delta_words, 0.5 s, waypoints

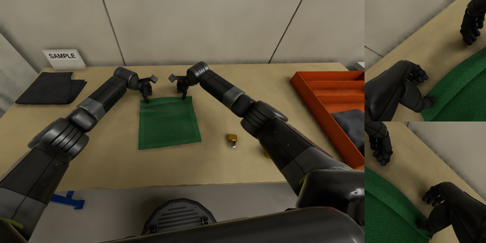R -1 562 589, -10 99 -7, -31 3 95, 44, tips 15 17 124, 21 76 125, 4 76 126, -13 77 122, -28 78 109. L -175 563 568, 11 99 -4, -4 -4 -100, 44, tips 15 -17 124, 21 -76 125, 4 -77 125, -13 -76 121, -28 -79 109. Base. Head -8 52. Camera 586, 0 81 59, 100 0 0

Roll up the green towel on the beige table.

R down 8 near 1 open 1t500500500i500500500m500500500r500500500l500500500 L right 1 down 8 near 1 close 1t500500500i500500500m500500500l500500500 B500500500 E499500
